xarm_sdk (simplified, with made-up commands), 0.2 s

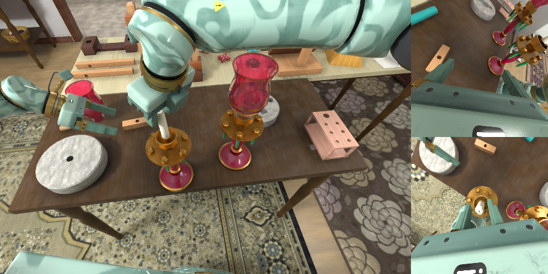R 413 141 290, 17 28 -94, 86 -52 0, 36. L 489 331 159, 24 -77 -59, -83 -48 29, 110. Base. Camera 136 9 599, 59 7 -80, 12 -99 0
right.set_servo_cartesian([412.8, 141.0, 290.0, 179.9, -19.4, 59.0])
right.set_gripper_position(278)
left.set_servo_cartesian([488.8, 330.5, 158.8, 154.0, -48.9, -39.6])
left.set_gripper_position(849)
base.move(0.0, 0.0, 0.0)

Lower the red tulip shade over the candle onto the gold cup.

right.set_servo_cartesian([413.3, 141.3, 315.9, 179.9, -19.5, 59.0])
left.set_servo_cartesian([520.2, 369.9, 184.3, 158.4, -37.0, -32.6])
base.move(0.1, 0.1, 0.0)
